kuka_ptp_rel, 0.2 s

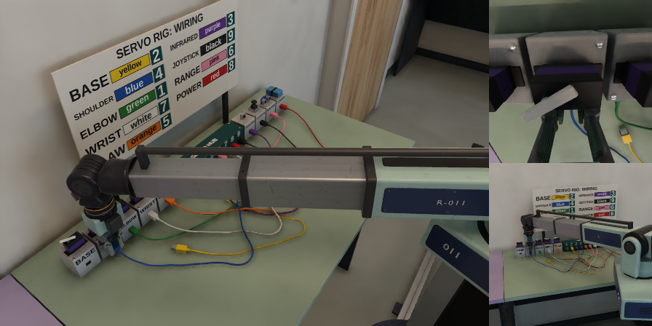R joints 43 84 199 199 0 -84 28, 669 -586 839, 0 0 -100, -95 -32 0, 15. Torso joints 672. Base. Camera 752 72 1608, -44 -62 -65, -82 58 1

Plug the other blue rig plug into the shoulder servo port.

GRIP(27.9)
